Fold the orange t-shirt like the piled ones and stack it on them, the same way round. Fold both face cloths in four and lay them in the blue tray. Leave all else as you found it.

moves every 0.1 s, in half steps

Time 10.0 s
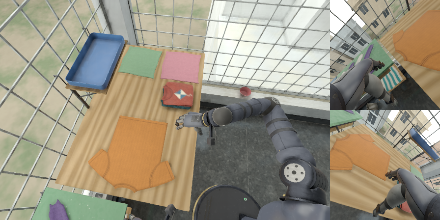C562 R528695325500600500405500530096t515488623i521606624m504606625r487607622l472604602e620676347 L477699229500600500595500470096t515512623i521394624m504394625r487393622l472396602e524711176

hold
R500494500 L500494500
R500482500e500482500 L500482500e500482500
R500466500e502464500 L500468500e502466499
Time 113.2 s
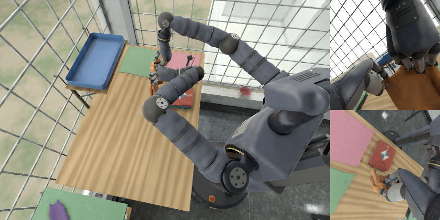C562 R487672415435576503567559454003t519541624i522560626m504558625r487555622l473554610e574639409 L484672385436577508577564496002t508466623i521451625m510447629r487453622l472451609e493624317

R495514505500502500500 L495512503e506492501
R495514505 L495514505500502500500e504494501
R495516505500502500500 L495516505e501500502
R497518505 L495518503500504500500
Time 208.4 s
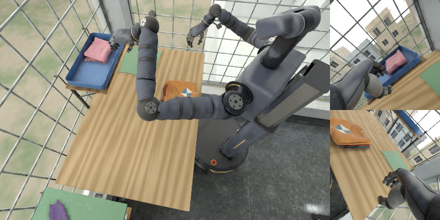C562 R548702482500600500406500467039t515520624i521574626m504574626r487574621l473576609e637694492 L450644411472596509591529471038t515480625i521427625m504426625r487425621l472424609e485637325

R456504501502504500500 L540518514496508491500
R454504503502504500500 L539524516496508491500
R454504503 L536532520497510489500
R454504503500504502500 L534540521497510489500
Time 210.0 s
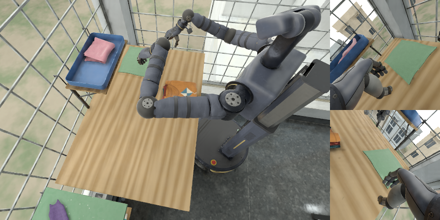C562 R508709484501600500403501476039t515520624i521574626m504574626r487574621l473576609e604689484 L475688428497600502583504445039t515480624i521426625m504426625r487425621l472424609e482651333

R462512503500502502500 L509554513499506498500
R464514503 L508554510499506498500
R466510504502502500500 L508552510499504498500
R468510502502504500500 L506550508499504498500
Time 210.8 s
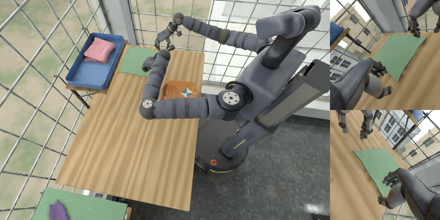C562 R494714486500600500402500479039t515520624i521574626m504574626r487574621l473576609e592685478 L478710432500600500579500439039t515480624i521426625m504426625r487425621l472424609e482661337

R481508501 L501530502500502500500
R484506500 L501524502e500502500
L502514500e500500500
hold
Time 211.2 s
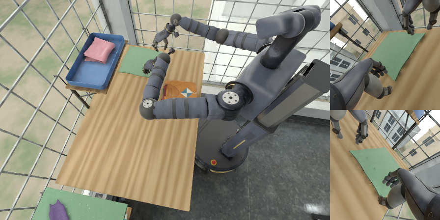C562 R490716486501600500402501479039t515520624i521574626m504574626r487574621l473576609e589683476 L479715432500600500579500438039t515480624i521426625m504426625r487425621l472424609e483662337

hold
hold
B501500501
B509500501
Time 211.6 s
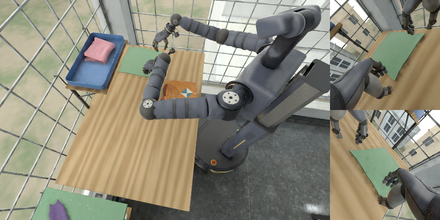C562 R491716486500600500402500479039t515520624i521574626m504574626r487574621l473576609e589684476 L479715432500600500579500439039t515480624i521426625m504426625r487425621l472424609e482662337

B522500500
B529500500
B526500500
hold
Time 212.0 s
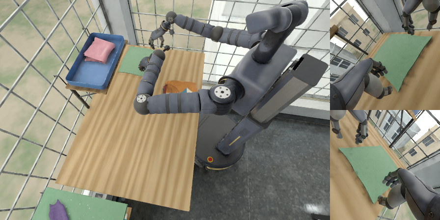C562 R482717493501600500402501479039t515520624i521574626m504574626r487574621l473576609e581684483 L470716440500600500579500439039t515480624i521426625m504426625r487425621l472424609e475662344

L505494495
hold
hold
hold
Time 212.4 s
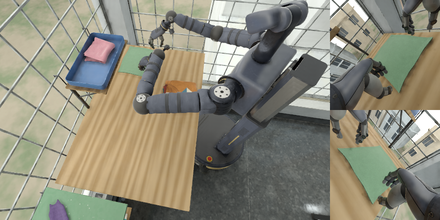C562 R484714492500600501402500479039t515520624i521574626m504574626r487574621l473576609e581684483 L471714439499600501579501439039t515480624i521426625m504426625r487425621l472424609e475662344

hold
R495506505
hold
hold
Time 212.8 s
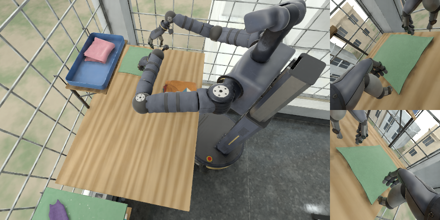C562 R482716493500600500402500479039t515520624i521574626m504574626r487574621l473576609e581684483 L470716440500600500579500439039t515480624i521426625m504426625r487425621l472424609e475662344

hold
R498510501 L498510501
R497518503 L500518502
R500522502 L501522502
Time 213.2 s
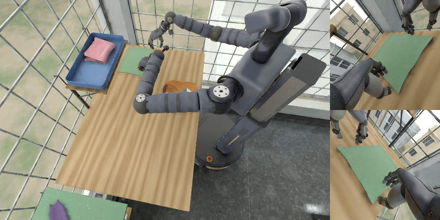C562 R482717493501600500402501479039t515520624i521574626m504574626r487574621l473576609e581684483 L470717440500600500579500439039t515480624i521426625m504426625r487425621l472424609e475663344

R500524500 L501526502
R500528502 L501528502
R498530501 L500530502
R498528501 L500528500498500500500
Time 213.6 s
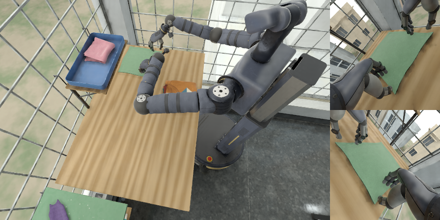C562 R482723494500600500402500479039t515520624i521574626m504574626r487574621l473576609e580686482 L471723440500600500579500439039t515480624i521426625m504426625r487425621l472424609e475666345

R500524500 L500524500
R502520500 L502520500
R500518500 L500518498
R500516498 L500514500
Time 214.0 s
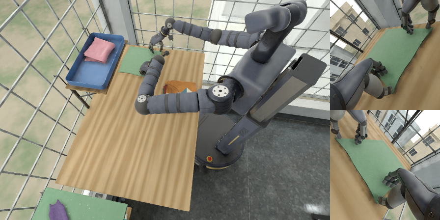C562 R482728494500600500402500479039t515520624i521574626m504574626r487574621l473576609e581688481 L471728440500600499579500438039t515480624i521426625m504426625r487425621l472424609e476668346

R500512498 L500512500
R500508500 L500508500
R500510500 L500508500
hold
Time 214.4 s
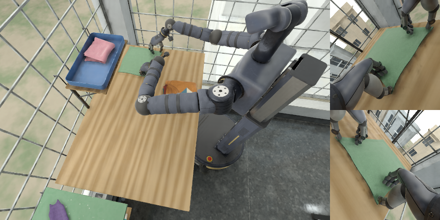C562 R482729494500600500402500479038t515520624i521573626m504574625r487574621l473576609e580688480 L471729440500600500579500439039t515480624i521427625m504426625r487425621l472424609e476669346

hold
R500508500t500503501i500495500m500496500r500496500l500496500 L500506502t500496500i500504500m500504500r500504500l500504500
R499508498t500504500m500495500l500495500 L499506504t500495500l500505500
R497508497t500505500i500494500r500496500l500495500 L499506506i500505500m500504500r500504500l500505500
R497508497t500506500i500494500m500495500r500496500l500495500 L499506506t500495500i500505500m500504500r500504500l500505500
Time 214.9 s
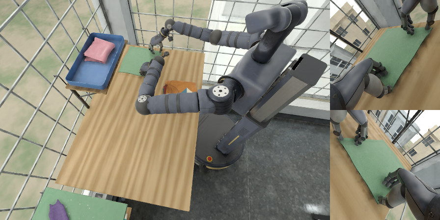C562 R481729493500600500402500479032t515522624i521569626m504569625r487570621l473572609e580688480 L470729441500600500579500439032t515477624i521430625m504430625r487429621l472428609e476669347

R497508497i500494500m500495500r500496500l500495500 L499506506t500496500i500505500m500504501r500504500l500505500
R497508497t501505500i500494500r500496500l500495500 L499506506t500496500i500505500m500504501r500504500l500505500
Rt501506500i500494500m500496501r500496500l500495500 L499506506t501495500i500505500m500504500r500504500l500505500
R497508497t501506500i500494500m500496501r500496500l500495500 L499506506t501495500i500505500m500505500r500504500l500505500
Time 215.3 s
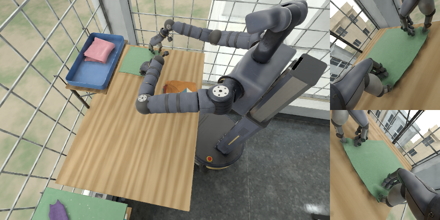C562 R481729492500600500402500479022t514527625i521563626m504564625r487565621l473566609e579688479 L470729442500600500579500439023t514473624i521436625m504435625r487434621l472434609e476669348

R497508497t501506500i500493500m500495500r500496500l500495500 L499506506t501495500i500505500m500505500r500504500l500505500
R497508497t500506500i500493500m500494500r500496500l500495500 L499506506t500495500i500505500m500504500r500504500l500505500
Rt500506500i500493500m500495500r500496500l500495500 L499506504t500495500i500505500m500505500r500504500l500505500
Rt500506499i500493499m500495500r500496500l500495500 Lt500495500i500505500m500504500r500504500l500505500
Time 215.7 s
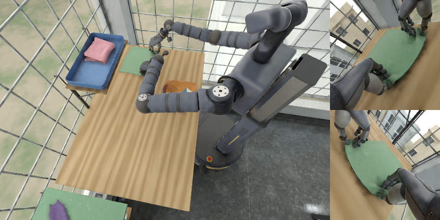C562 R480729492500600500402500479008t515533625i521555626m504557625r487560621l472560609e579688479 L470729443500600500579500439012t515468625i521442625m504440625r487439621l472441609e476670349

Rt500507500i501492499m500495500r500496500l500495500 Lt500494500i500505500m500504500r500504500l501505500
Rt500507499i500493498m500495500r500495500l500495500 Lt500494500i500505500m500505500r500504500l501506500
Rt500502499i500494498m500495500r500495500l500495500 Lt500494500i500506500r500504500l500505500
Ri499497499m500494500r500495500l500495500 Lt500493499i500506499m500505500r500504500l500505500
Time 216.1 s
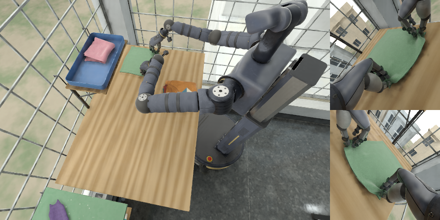C562 R480729492500600500402500479003t515534626i521551626m504553626r487555621l472554609e579688479 L470729443500600500579500439004t515465625i521446626m504445625r487443621l472447609e476670349

Rt500506499i500497499m500498499r500494500l500495500 Lt500493499i500507498m500505500r500505500l500504500
Rt502519495i499492497m501497498r500493500 Lt500496498m500506499r500505500
Rt503531489i498485494m501494496 Li500502499m500506499r500505500
Rt505539482i498480491m501491495 Lt501488496i499505498m500503498r500505500
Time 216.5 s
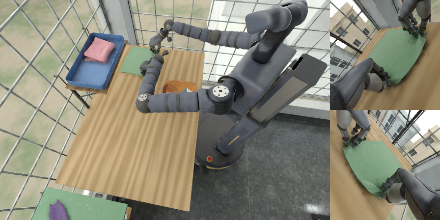C562 R480729492500600500402500479001t515534625i523550626m504551626r487548622l472549609e579688479 L469729443500600500579500439001t515465625i522449626m504449626r487449622l472451609e476670349

Rt504539481m500490494 Lt502474492i498511496m501505497r500504500
Lt504463484i498517492m501508495
Rt505537482i497480490m501490495 Lt505461481i498520491m501510495
Lt505462481
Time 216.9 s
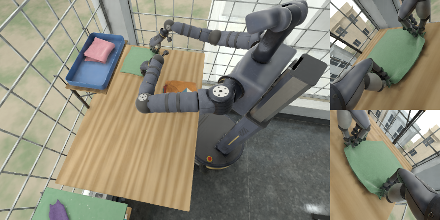C562 R480729491500600500402500479000t513537625i521551626m502551625r487547621l472549609e579688479 L470729443500600500579500438000t514462625i520448626m504448626r487453622l472451609e476670349

Ri498479490
Li498521490
R504506501 L502506499t505462481
R510504501 L509502498
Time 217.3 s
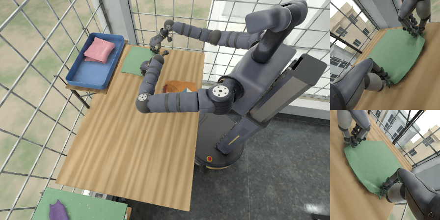C562 R480729491500600500402500479000t514537625i522551626m503552625r487547621l472549609e579688479 L470729443500600500579500439000t515461625i522448626m503448626r487453621l472451609e476670349

R515500500 L515498498e498492500
R519496499 L519496497
R523494498 L524494496
R526494496 L526492496
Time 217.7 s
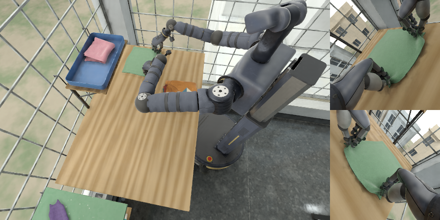C562 R485728491500600500402500479000t514537625i522551626m503552625r487547621l472549609e583691481 L474728443500600500579500439000t515461625i522448626m503448626r487453621l472451609e476669349

R530496495 L530494495
R533498494 L534498496
R534500494 L536500495
R536498495 L539500493
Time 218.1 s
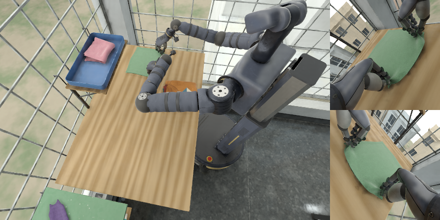C562 R492728490500600500402500479000t514537625i522551626m503552625r487547621l472549609e590695484 L482728441500600500579500439000t515461625i522448626m503448626r487453621l472451609e476669349

R541500492 L543500492
R543500492 L545500493
R545500493 L547498493
R547500493 L547498493e501500513
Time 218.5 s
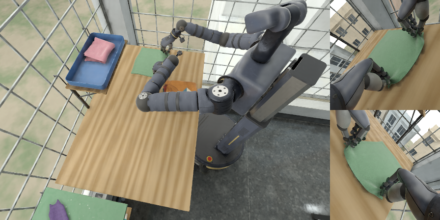C562 R501728488500600500402500479000t514537625i522551626m503552625r487547621l472549609e599699487 L492727440500600500579500439000t515461625i522448626m503448626r487453621l472451609e476671351

R550500492 L550500492e502500517
R550500490 L551500493500498500500
R552500491 L554500491
R551498493 L554500491
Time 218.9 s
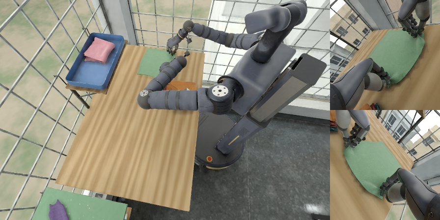C562 R514727486500600500402500479000t514537625i522551626m503552625r487547621l472549609e612703490 L504727438500600500579500439000t515461625i522448626m503448626r487453621l472451609e477673356

R552500491 L554500491
R552500491e553504511 L556500492
R552500491 L556500492500498500500
R552500491 L553500493e509506535
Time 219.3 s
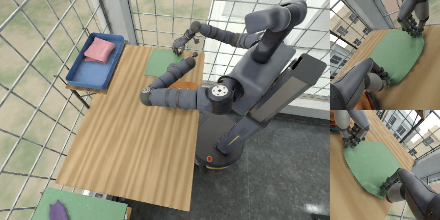C562 R525727484500600500402500479000t514537625i522551626m503552625r487547621l472549609e623704492 L516727436500600500580500440000t515461625i522448626m503448626r487453621l472451609e479675363

R551500493 L551500493
R550500492 L552500491
R548500492 L550500492
R543500492 L545500493498498500500
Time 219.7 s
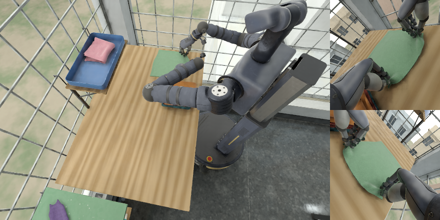C562 R535727482500600500402500479000t514537625i522551626m503552625r487547621l472549609e632704492 L526727435500600500580500440000t515461625i522448626m503448626r487453621l472451609e482678369

R539500493 L541500494
R537500493 L538500495
R531500493 L533500494e512504526
R526500494 L526500494e508494525
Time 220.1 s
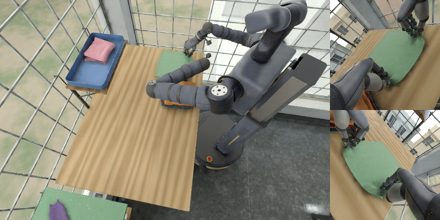C562 R542727481500600500402500479000t514537625i522551626m503552625r487547621l472549609e640704492 L533727433500600500581500441000t515461625i522448626m503448626r487453621l472451609e485680375

R515500498 L517500498e504492517
R506500500500500500500
L500500500
hold
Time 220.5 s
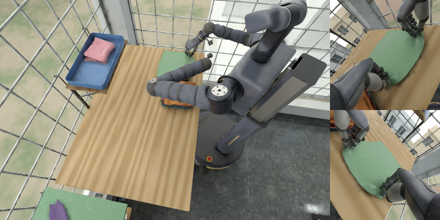C562 R543727481500600500402500479000t514537625i522551626m503552625r487547621l472549609e642703492 L535727433500600499581500441000t515461625i522448626m503448626r487453621l472451609e486679378

hold
R498498500 L500498500500498498500
R498494501 L498494501e497484503
R498492501 L496490501e493472504
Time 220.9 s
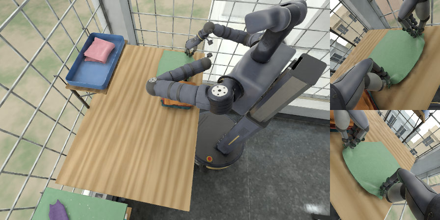C562 R543727481500600500402500479000t514537625i522551626m503552625r487547621l472549609e641703492 L534726433501600500581499442000t515461625i522448626m503448626r487453621l472451609e485678378

R496490501499502498500 L496490501e493472504
R494488500 L494490500500498498500e494476500
R493488502499502498500 L494488500e492478498
R491486502499502498500 L491486502501496496500e494474499
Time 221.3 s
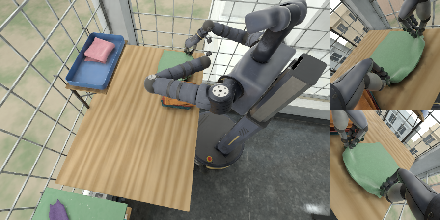C562 R542724481502600499402502481000t514537625i522551626m503552625r487547621l472549609e639702493 L533724434502600500582498442000t515461625i522448626m503448626r487453621l472451609e484672378

R491486502499504498500 L489486501499496496500e493472496
R489486503499504496500 L487484503499496496500e492478492
R487484503499504496500 L486484505501494496500
R485484502499504496500 L484484504499494496500
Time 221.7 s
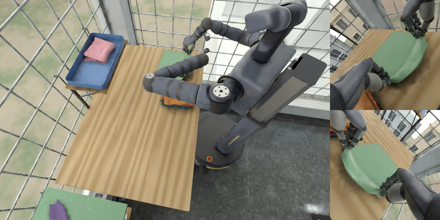C562 R539721482504600498401504483000t514537625i522551626m503552625r487547621l472549609e635701494 L531721434505600500584496446000t515461625i522448626m503448626r487453621l472451609e482668377

R484484504497506495500 L483484504500494494500
R480484505497508495500 L478482505501492494500
R478482507498508493500 L476482506501490494500
R473480508496508493500 L472482505500490492500
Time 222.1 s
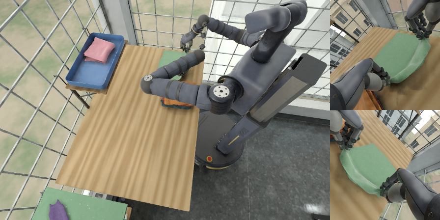C562 R535717483509599495401508489000t514537625i522551626m503552625r487547621l472549609e628700495 L526717436510600501587492451000t515461625i522448626m503448626r487453621l472451609e480666373

R471480509494510492500 L469480507501488490500
R467482508494512492500 L465482508502486490500
R467484508496514491500 L465484509502486490500
R466488510496514491500 L465488509502484490500
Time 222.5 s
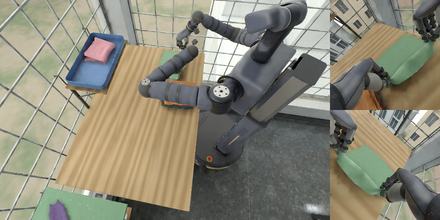C562 R528713485515598490401514498000t514537625i522551626m503552625r487547621l472549609e618697495 L519713438517598504591486460000t514461625i522448626m503448626r487453621l472451609e478665367

R466490510496512493500 L465492508502484490500
R466496510496512493500 L463498507500484492500e494494482
R467502508496514493500 L465502508500486492500
R465506509498514493500 L463504509500486492500
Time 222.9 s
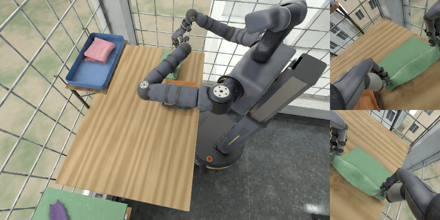C562 R521713487519597485402520507000t514537625i522551626m503552625r487547621l472549609e609694495 L511713439523597506593479471000t514461625i522449626m503448626r487453621l472451609e477664363

R465508509498514493500 L463508509500484492500
R466510510498514493500 L463512509500484492500
R469514509498512493500 L465514508502484492500
R469514509498512493500 L469514507502486492500
